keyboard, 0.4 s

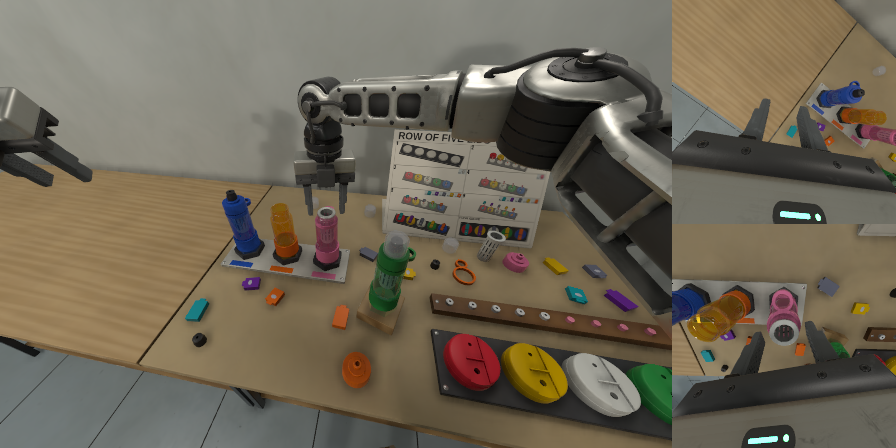R -21 288 398, 0 100 0, 100 0 9, 57. L -402 156 298, -13 87 48, 96 0 27, 39. Base. Head -5 40. Camera 1268, 0 64 77, 100 0 0

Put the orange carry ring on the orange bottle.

R> d52 r18 s7 i2 q1 z17
